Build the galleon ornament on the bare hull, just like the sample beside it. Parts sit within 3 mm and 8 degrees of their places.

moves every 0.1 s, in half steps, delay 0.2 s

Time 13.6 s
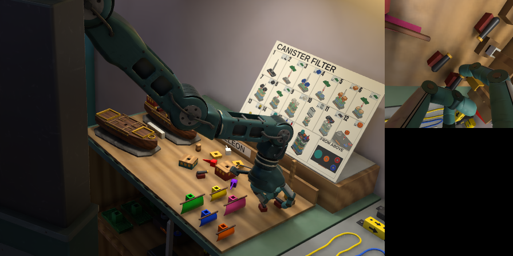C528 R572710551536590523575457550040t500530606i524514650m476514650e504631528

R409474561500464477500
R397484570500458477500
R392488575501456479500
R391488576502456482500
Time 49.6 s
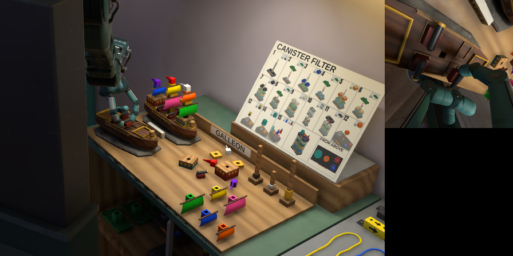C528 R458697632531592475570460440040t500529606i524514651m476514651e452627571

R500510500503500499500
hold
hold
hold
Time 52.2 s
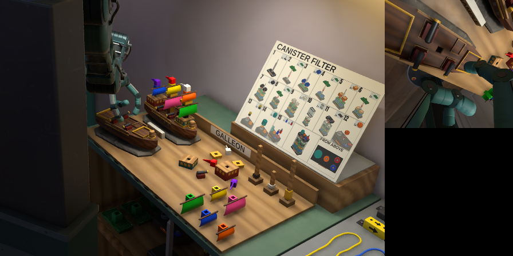C528 R458691632531593479571462440051t500529606i532519652m470517652e452630567

R500490500e501488503
R500474500e501472503
R499458502t500500499e501458503
R500454500e499454502
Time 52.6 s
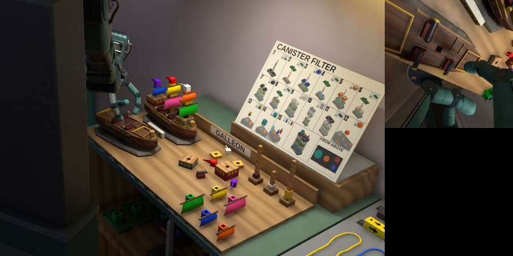C528 R458689632531593479571462440051t500529607i532518652m470517652e452630567

R500456500e500454500
R500470500t500500501e500466500
R500488500
hold
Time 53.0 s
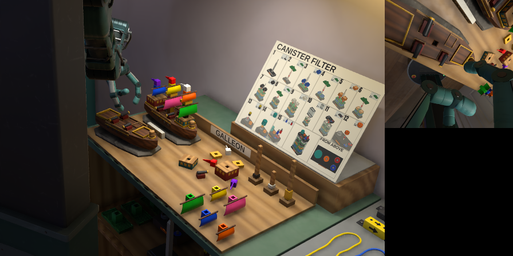C528 R458680632531593479571462440051t500529606i532518652m470517652e452619568

hold
Rt500500499
hold
Ri497498501m503498501
Rt500500501
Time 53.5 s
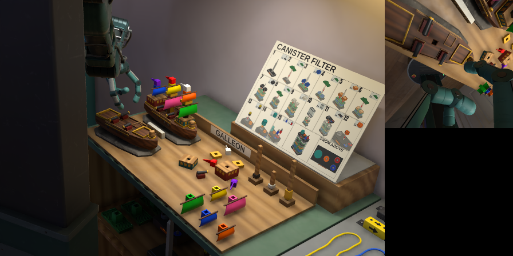C528 R458680632531593479571462440051t500529606i532518652m470517652e452619568

Rt500500501
Ri496498500m504498500
Ri496497500m504498500
Rt500500499i495497499
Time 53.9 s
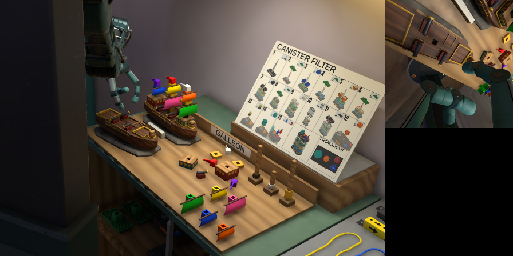C528 R458680632531593479571462440047t500529607i529517653m473516653e452619568

hold
hold
hold
hold
R517504487499492502500
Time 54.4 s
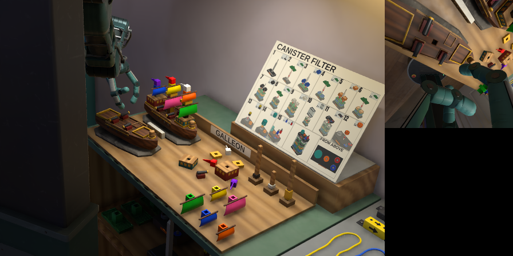C528 R458680632531593479571462440040t500529606i524514652m476514653e452619568

R538512471499482502500
R563520452501472503500
R580526441501464503500t500500499
R593530433499460502500t500500499
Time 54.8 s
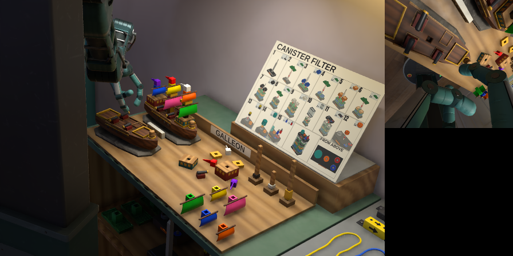C528 R463681628532593481576463446040t500529606i524514652m476514653e454621565

R596530432499458502500t500500501
R596530432500458500500
R594532431499456497500
R594532431499456497500
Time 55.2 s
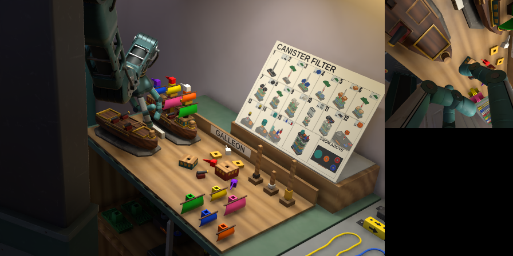C528 R482687615534594491589465470040t500529606i524514652m476514653e461629552

R594532431499458496500t500500499
R596532432498458493500
R595530434496458492500
R591530434496458492500t500500501
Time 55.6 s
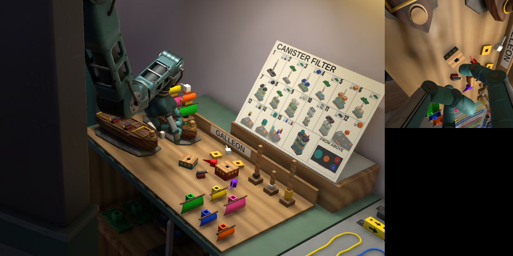C528 R501694601537593502593463497040t500529606i524514652m476514653e466633542

R582534440498462493500
R554540460498474493500
R527540482499488496500
R508526496499496497500t500500499
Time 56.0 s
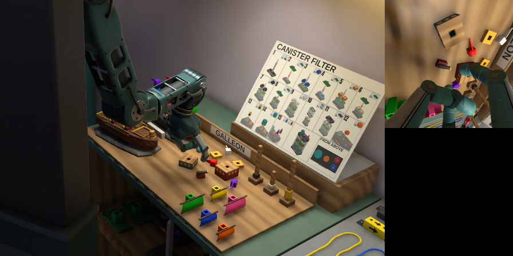C528 R520701588540591512588459524040t500529607i524514652m476514653e471634535

hold
R499500502
hold
R500504500
